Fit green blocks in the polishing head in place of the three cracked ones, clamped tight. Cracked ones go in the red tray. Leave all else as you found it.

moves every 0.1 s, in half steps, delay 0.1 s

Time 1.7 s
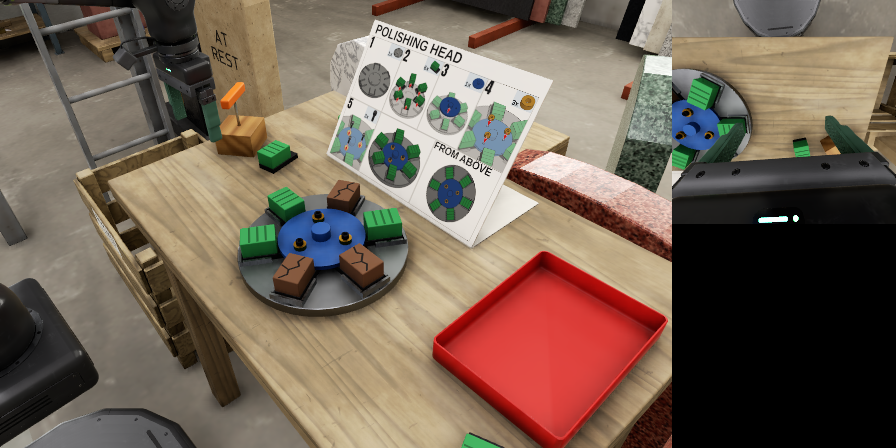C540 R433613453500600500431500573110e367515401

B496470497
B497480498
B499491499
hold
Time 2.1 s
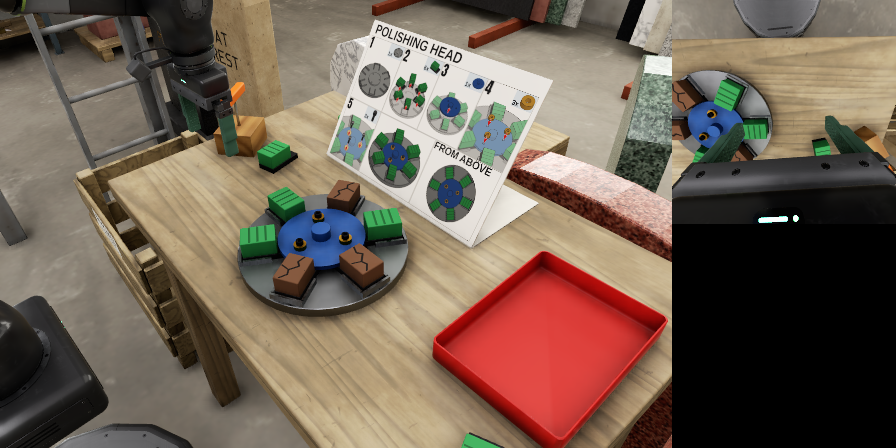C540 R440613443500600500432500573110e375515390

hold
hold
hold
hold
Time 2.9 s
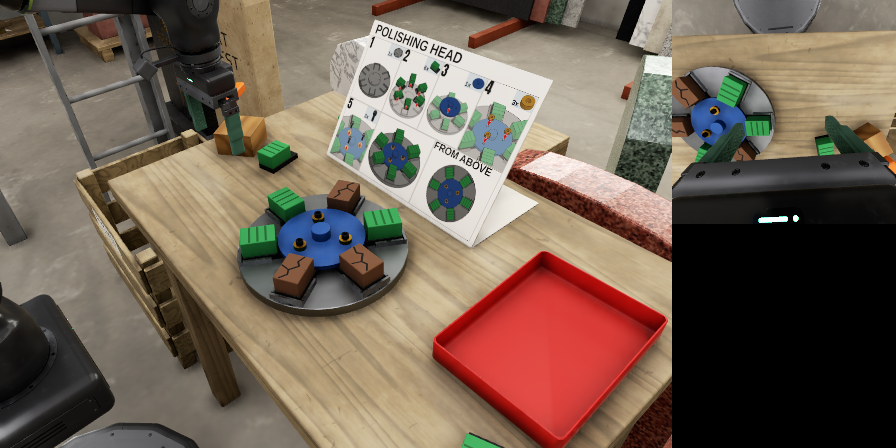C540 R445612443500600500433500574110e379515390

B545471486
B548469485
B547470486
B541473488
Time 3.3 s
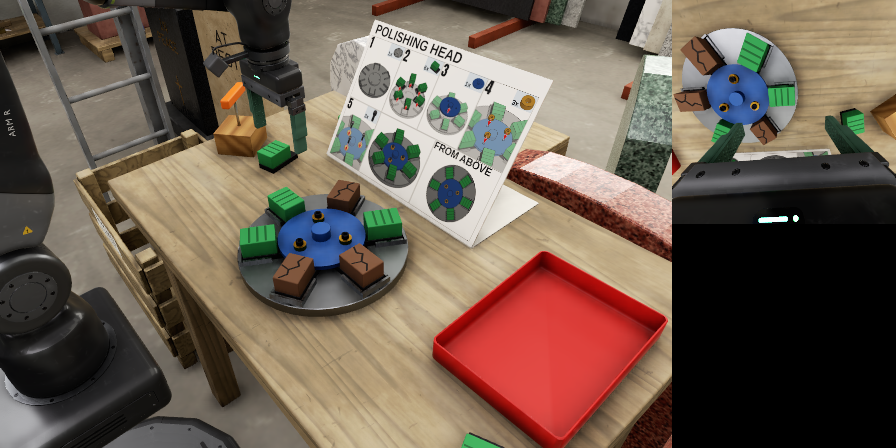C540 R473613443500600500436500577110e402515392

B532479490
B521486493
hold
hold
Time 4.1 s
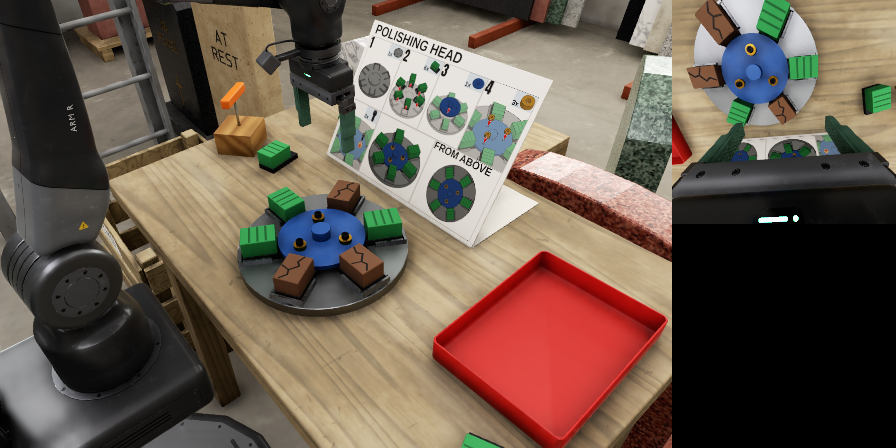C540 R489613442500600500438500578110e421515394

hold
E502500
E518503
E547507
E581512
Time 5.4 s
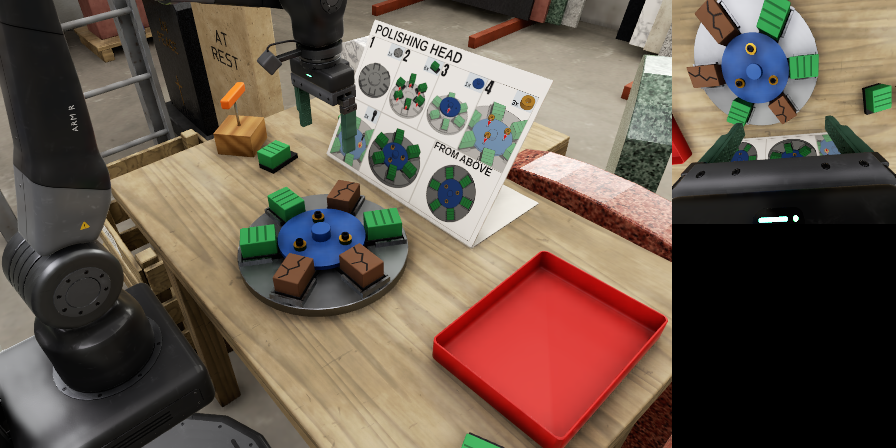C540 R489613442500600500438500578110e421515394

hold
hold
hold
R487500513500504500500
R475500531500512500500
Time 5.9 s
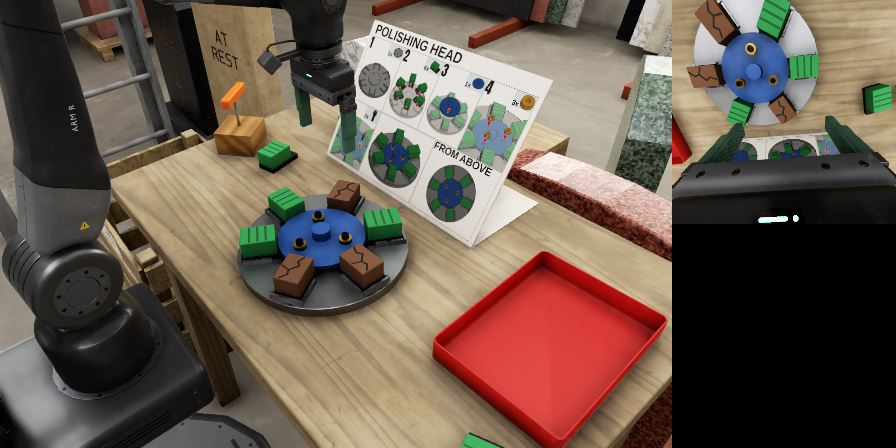C540 R488613443500600500439500579110e420515394

R458502553500520500500
R444504573500526500500
R436504584500530500500
R433504585500530500500
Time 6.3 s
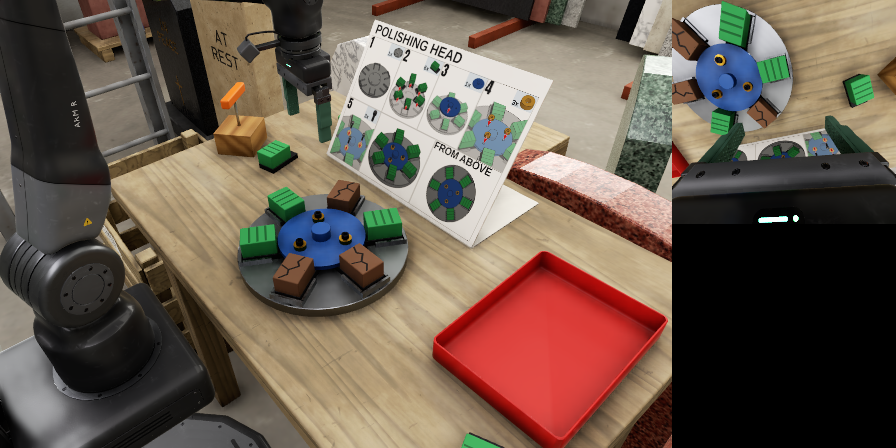C540 R479614456500600499452501588110e419515397

R433504585502530501500
R434504586503532500500
R434504586500532500500
R433502585500530500500
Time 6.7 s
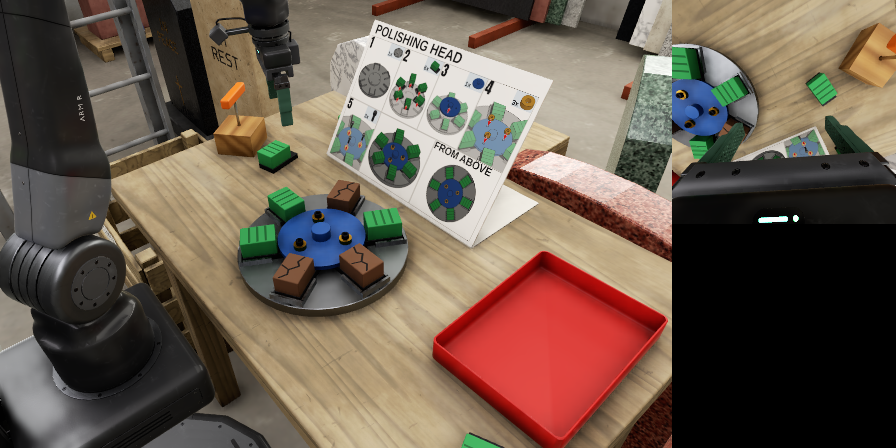C540 R465615475501600500474501597110e416517405

R436504584502530501500
R436504584503532500500
R436504584502532501500
R434502583502530501500
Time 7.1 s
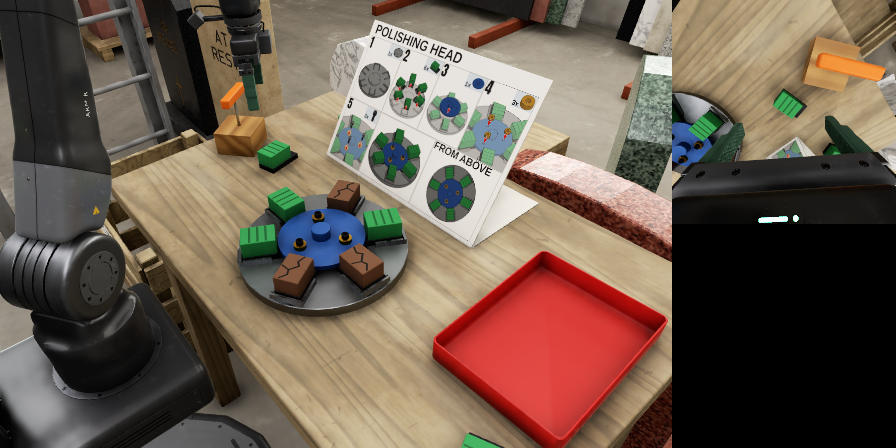C540 R448616496500600499500501600110e412522419

R435504581502530501500
R439504577502528501500
R453502559500522500500
R470500538501514498500
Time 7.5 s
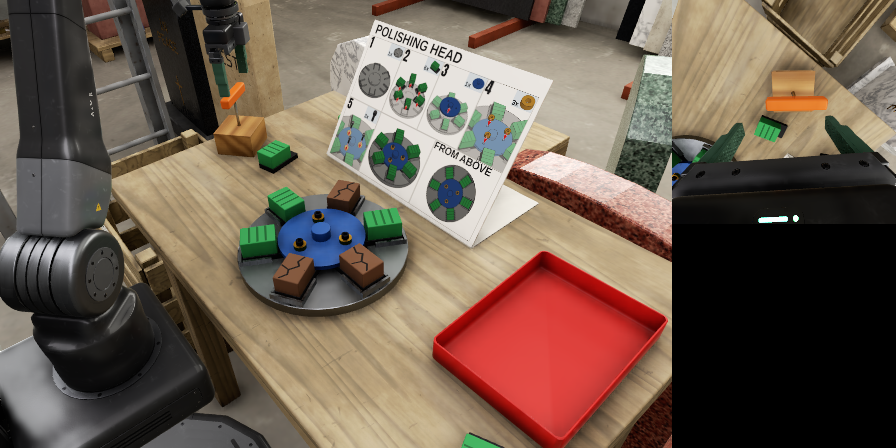C540 R437617511500600499519501598110e409526428

R488498516503508500500
R496498502502502501500
R500498497
hold
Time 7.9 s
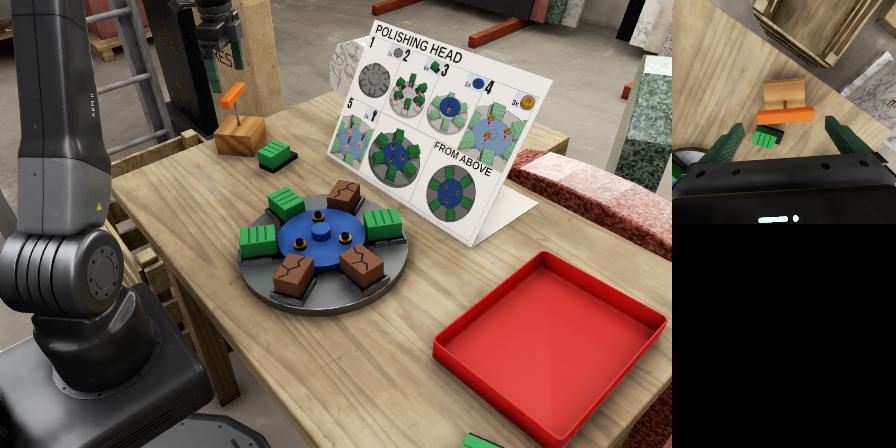C540 R434617515500600500524500597110e408529431

hold
hold
R499496494
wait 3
R500512497
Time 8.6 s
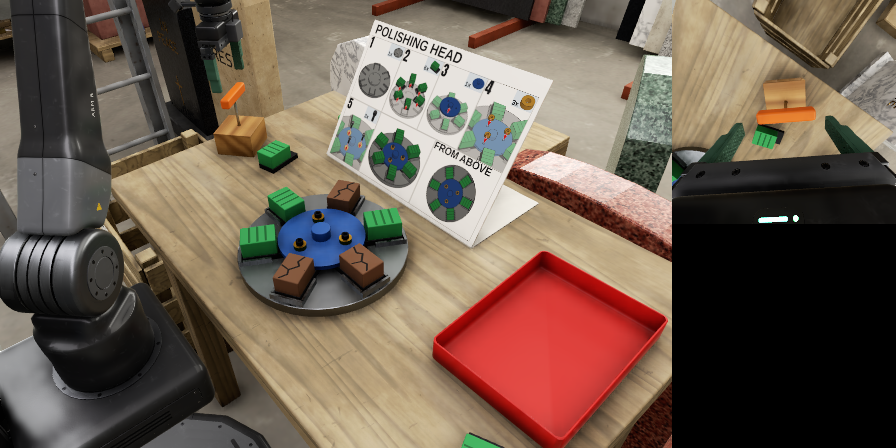C540 R434617515500600500523500597110e408528431

R500528497
R500548500
R502562501500502500500
R502560501
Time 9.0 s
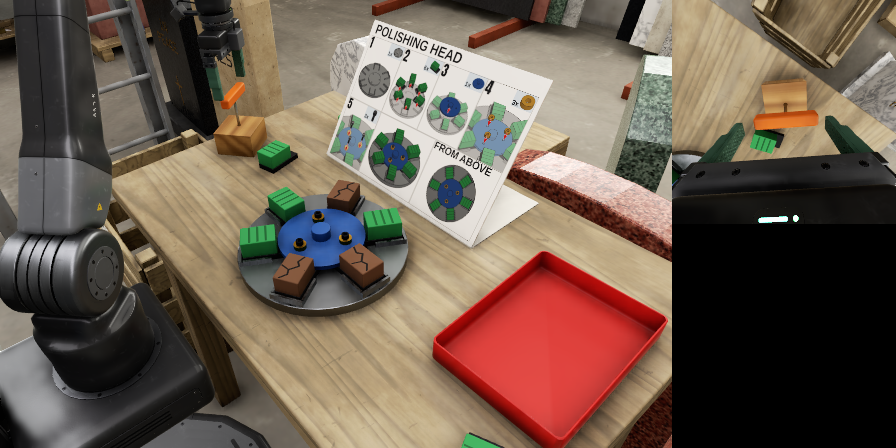C540 R434625515500600500523500597110e408531435

R500544500
R500528497
R500516497
R500506497503500500500
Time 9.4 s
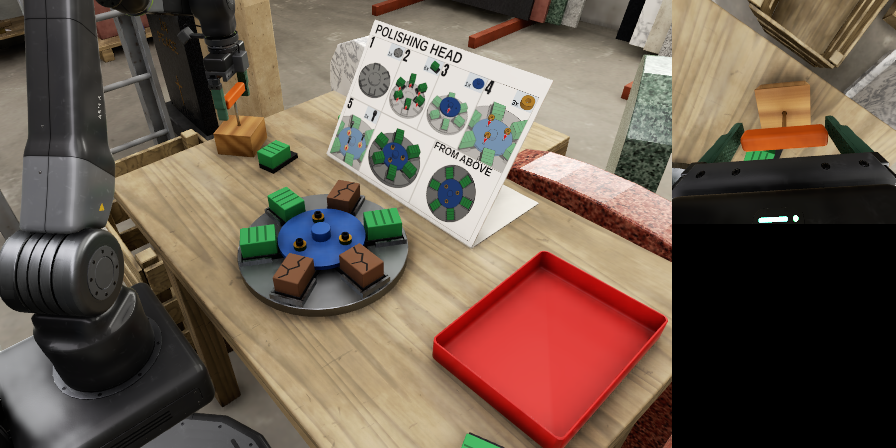C540 R434633515500600499524501597110e409533437

R500500497
hold
R500498497500500500460
R500498497500500500460
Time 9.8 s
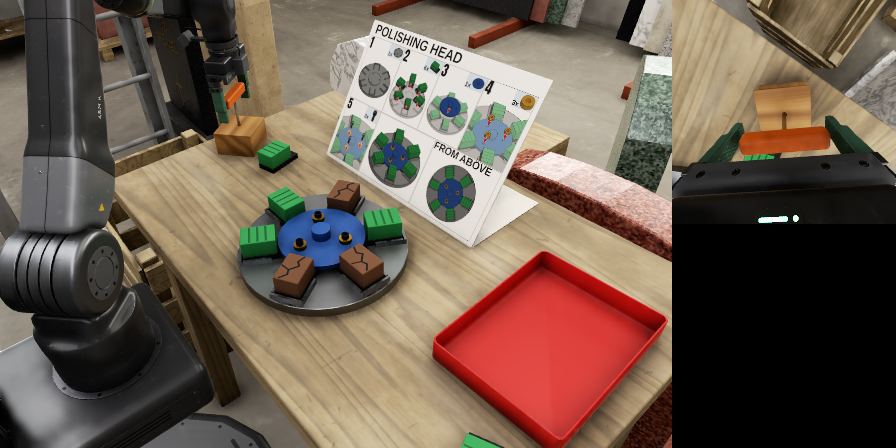C540 R434634515500600500524500597110e409533437

R500498497500500500460
R500498497500500500460
R500498497500500500490
R500498497500500500490
R500498497500500500490
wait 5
R500484497
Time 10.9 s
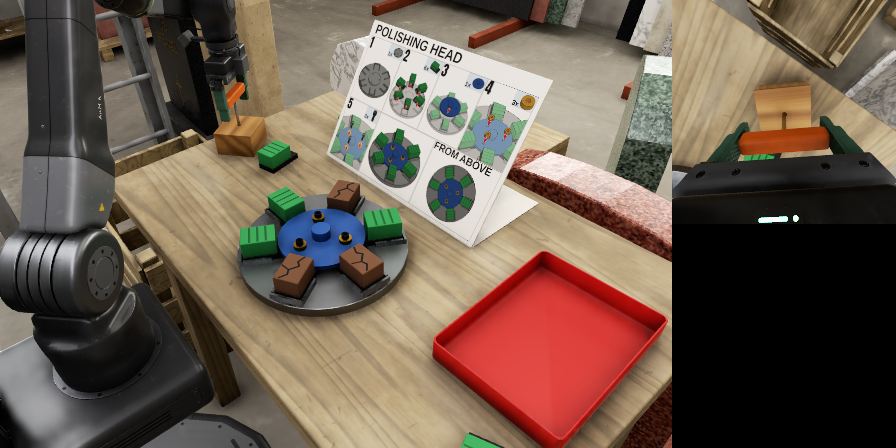C540 R434634515500600500524500597095e409533437

R500468497
R500446497
R500428497
R500420497
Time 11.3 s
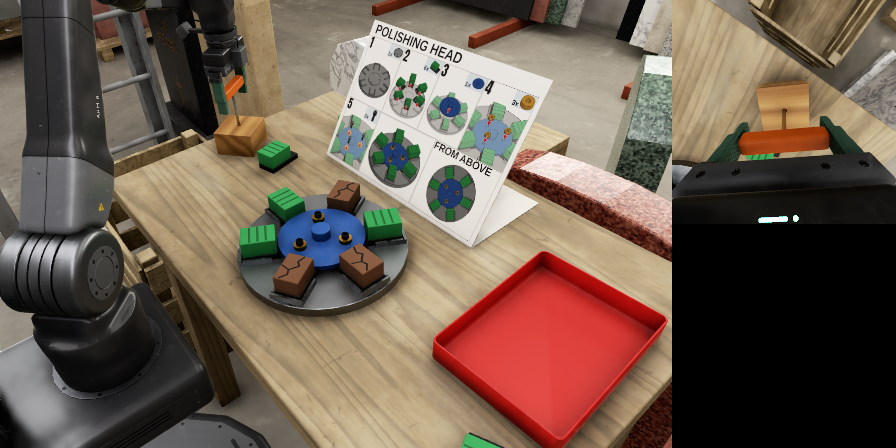C540 R434628515500600500524500597095e408531435

R500422497
R500440497
R500460497
R501480498
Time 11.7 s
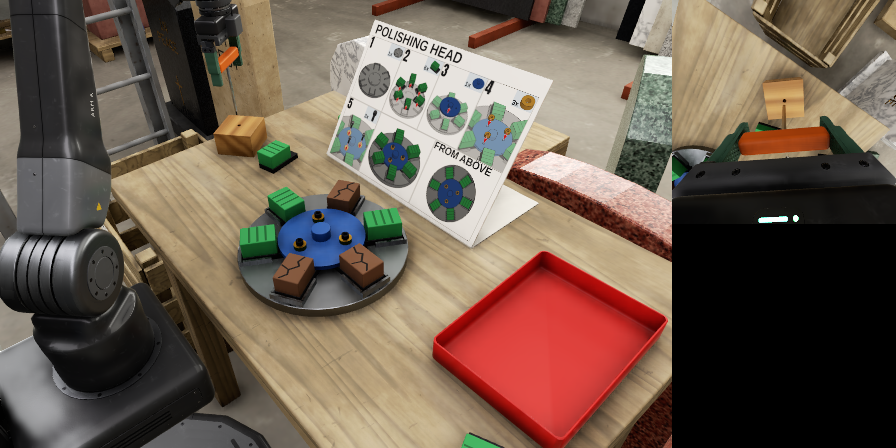C540 R434613515500600500524500597095e408528430

hold
hold
hold
R506500479500506500500
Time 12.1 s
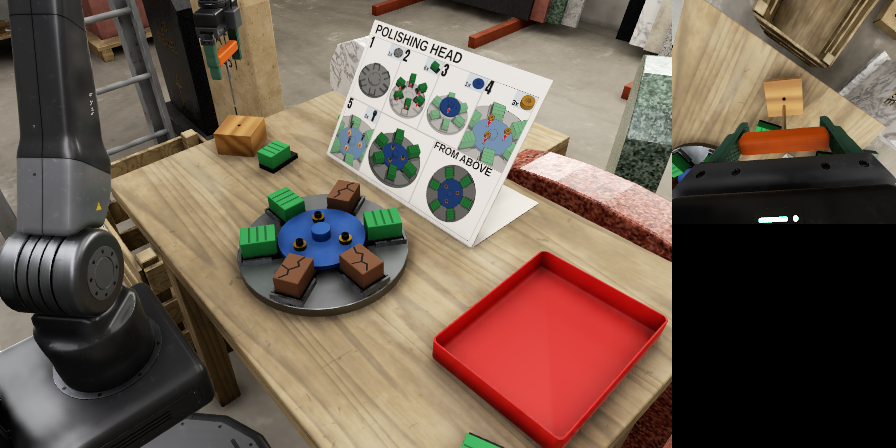C540 R434610515500600500524500597095e408528430

R515500456500514500500
R529498426500522500500
R539500403500530500500
R542502393500534500500
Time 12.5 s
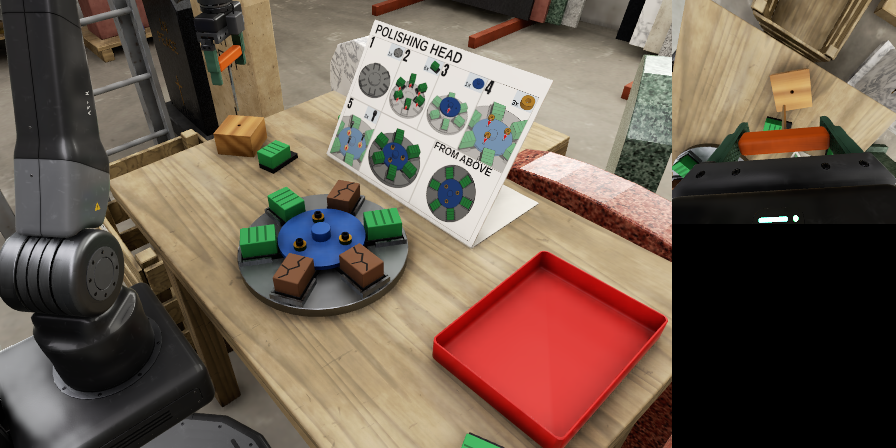C540 R438611507500600500533500594095e409524423

R542502390500536500500
R542502390500536500500
R543502391498536499500
R543502391498536499500
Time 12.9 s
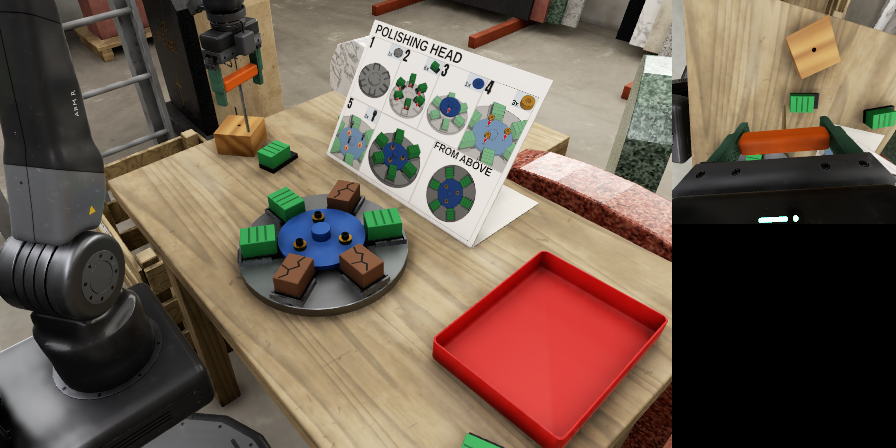C540 R448612481500600501560500580095e410516403

R543502391498534499500
R544500390500534500500
R543502391500536500500
R543502391498536499500
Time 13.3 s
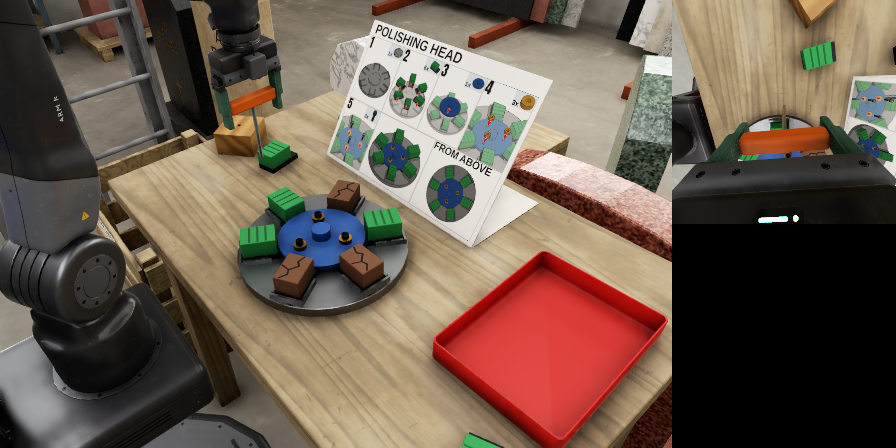C540 R457613460500600501577500564095e409513392

R543502391498534499500
R543502391498534499500
R543502391498536499500
R543502394498536499500
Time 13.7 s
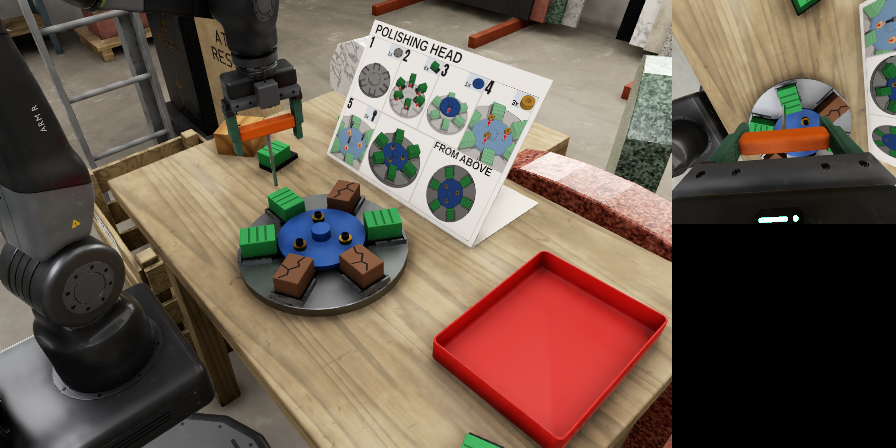C540 R466614436500600501591500541095e406512380

R541502400498532499500
R532502421498526499500
R524500447498518499500
R513500474
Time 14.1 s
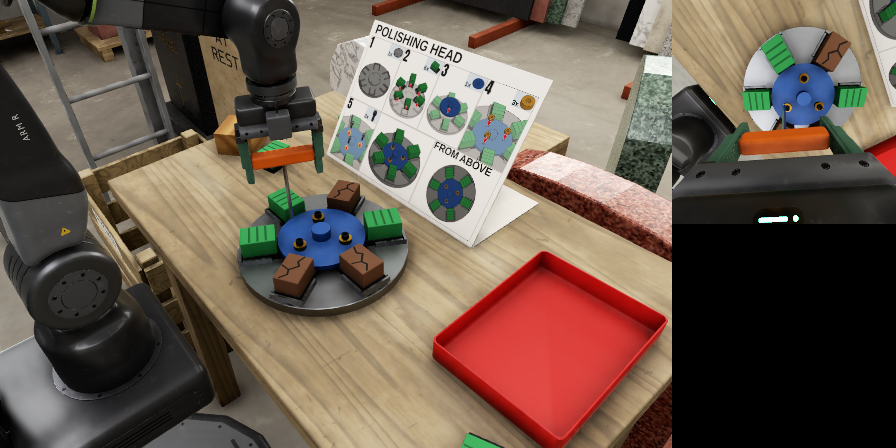C540 R474614416500600501598500518095e403511375

hold
hold
hold
hold
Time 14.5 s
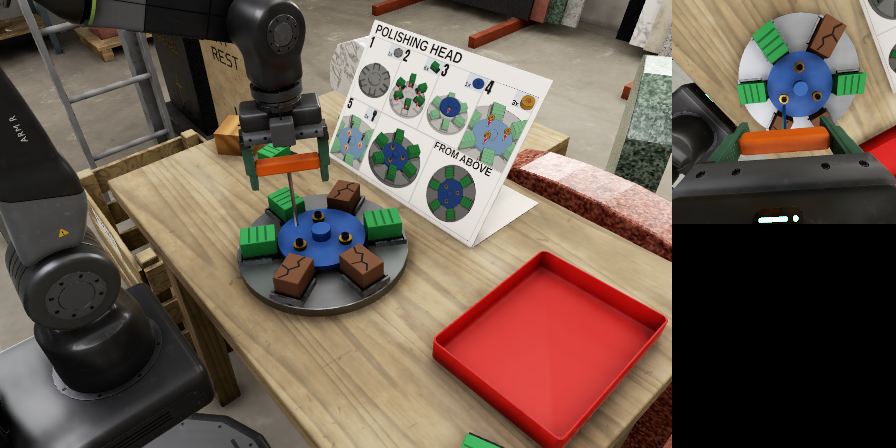C540 R476614412501600500599499515095e404511375

hold
hold
R500500503
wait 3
R498510499
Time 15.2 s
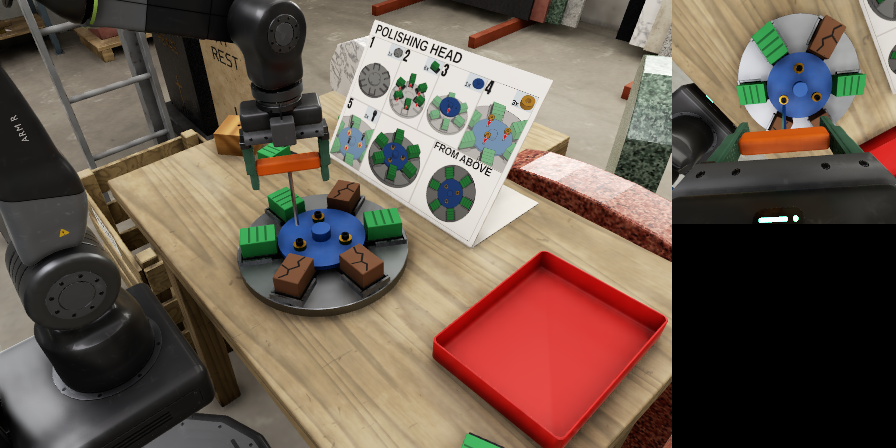C540 R476615413501600500599499515095e404511375

R498524499
R499536502
R500540503
R500534500
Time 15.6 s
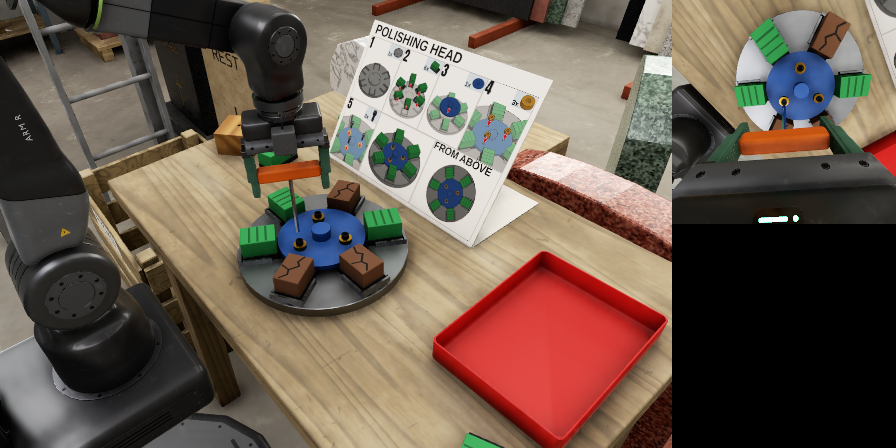C540 R476619413501600500599500515095e406511377

R500522500
hold
hold
R500502500502454501500
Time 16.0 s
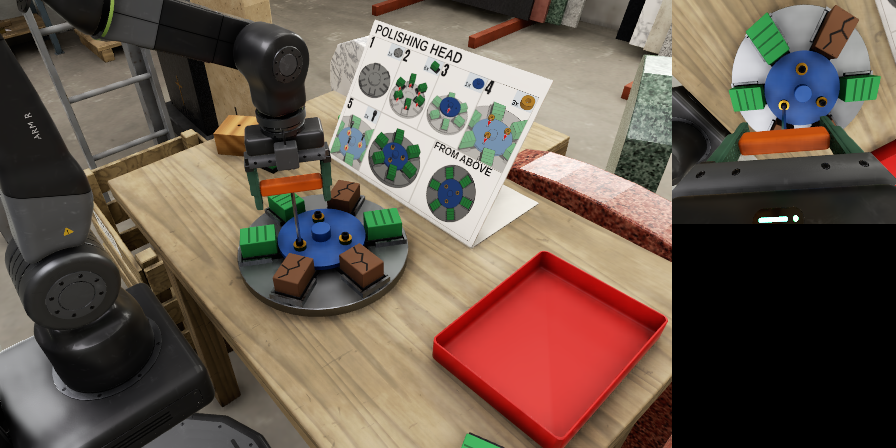C540 R476624413501600500599499515095e409512379

R500502500502408501500
R500502500500390500500
R500502500500388500500
R500502500500388500500
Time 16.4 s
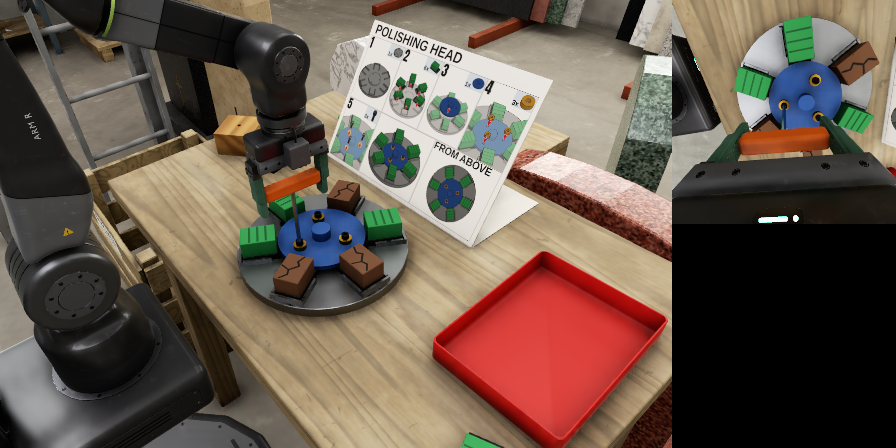C540 R476624413500600500570500571095e409512379

R500502500500388500500
R500502500500388500500
R500502500500388500500
R500502500500388500500
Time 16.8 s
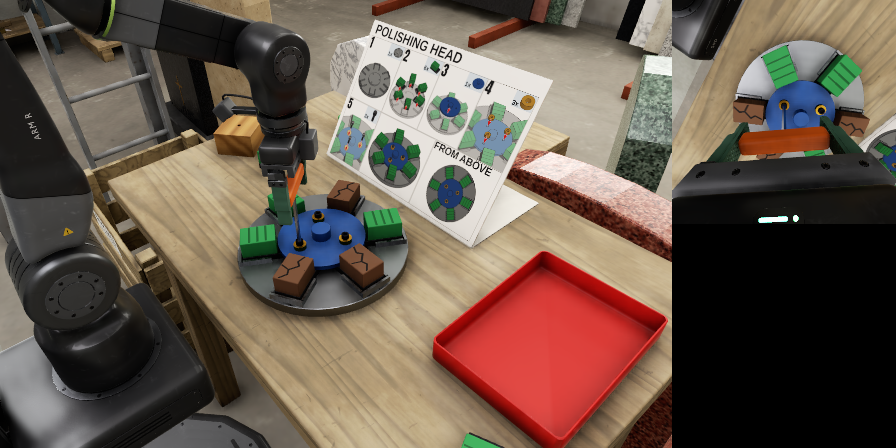C540 R476624413500600500494500600095e409512379

R500502500500388500500
R500502500500386500500
R500502500502386501500
R500502500502388501500
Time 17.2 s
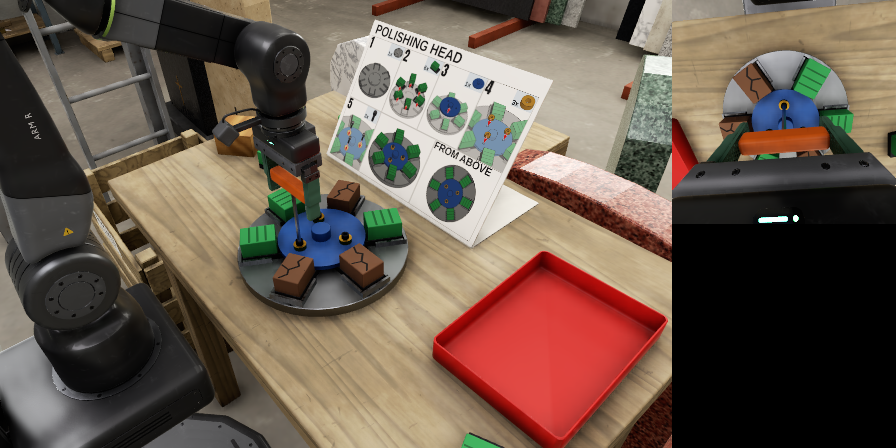C540 R476624413500600500422500562095e409512379

R499502502500388500500
R499502502501388498500
R499502502502388501500
R499502502502388501500
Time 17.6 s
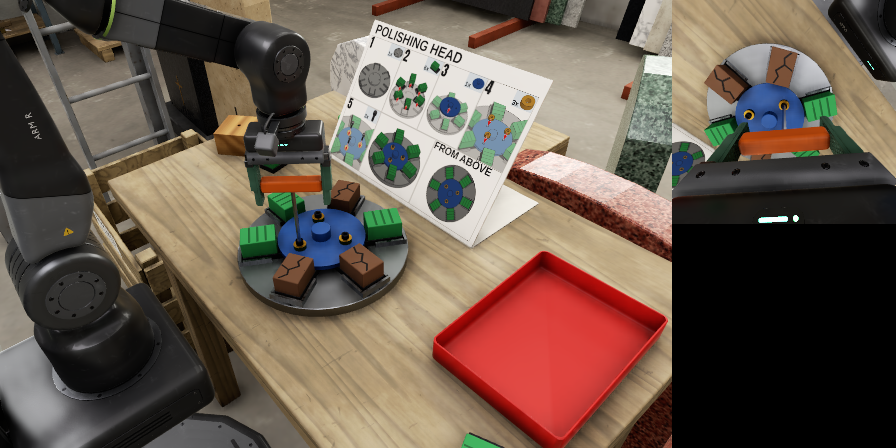C540 R476624413500600499400500494095e409512379

R499502502500388500500
R497502500502388501500
R498502499502388501500
R498502499502386501500
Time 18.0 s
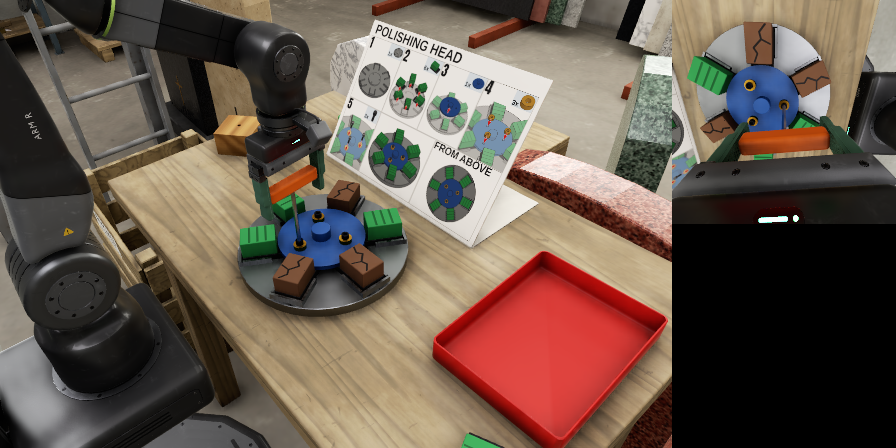C540 R476624413500600499438500422095e409512379

R497502500500386500500
R499502502500388500500
R497500500500396500500
R498494499500434500500
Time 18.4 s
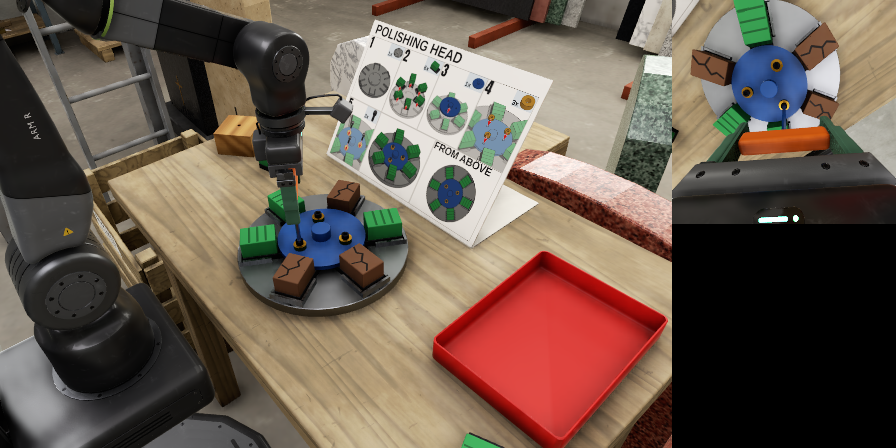C540 R476624413501600500517500401095e409512379

R498486499500484500500
R500482500500544503500
R500486500500590500500
R500492500500610500500
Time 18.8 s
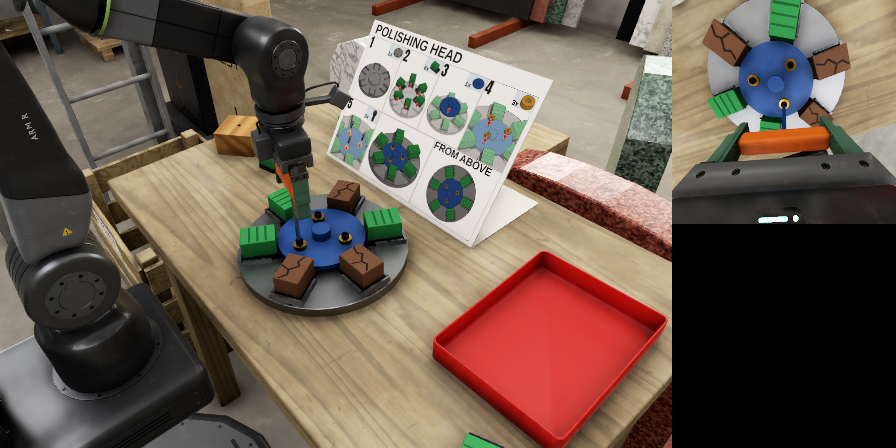C540 R476622413500600500531500405095e408512378

R500496500500614500500
R500500500500614500500
R498500499500614500500
R498500499500614500500
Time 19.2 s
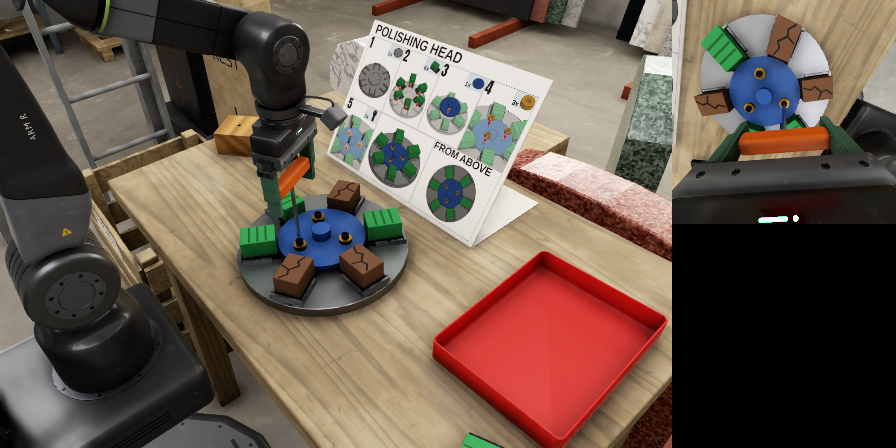C540 R476621413500600500449500414095e407511378

R500498500500614500500
R500498500500614500500
R499500502500614500500
R497500500500614500500
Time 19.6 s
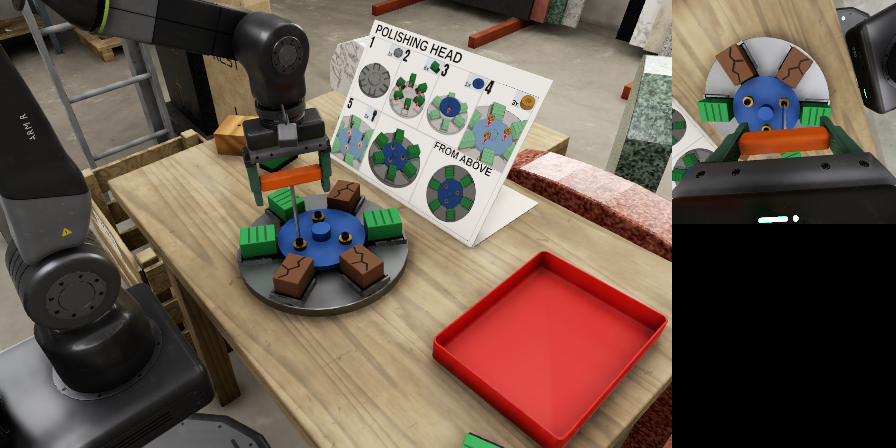C540 R476621413500600500402500482095e407511378

R500500500500614500500
R500498500500614500500
R500498500500614500500
R498498499500614500500
